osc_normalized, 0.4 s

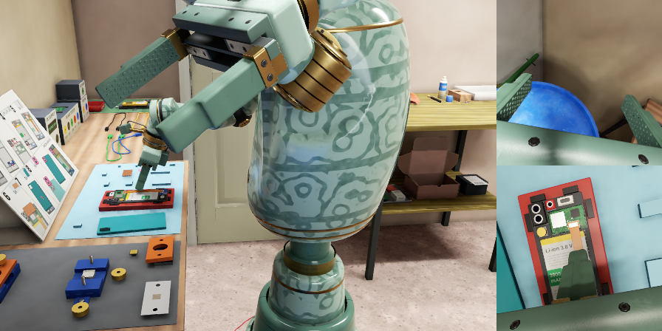R 447 -146 42, 36 6 -93, 16 -99 0, 0. L 203 610 451, 70 52 -50, 61 -79 2, 110. Base. Camera 113 918 531, 4 -93 -37, -100 -4 1

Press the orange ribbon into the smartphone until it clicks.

[0.000, 0.004, -0.058, 0.000, 0.000, 0.000, 1.00, 0.000, 0.000, 0.000, 0.000, 0.000, 0.000, -1.00, 0.000, 0.000, 0.000]
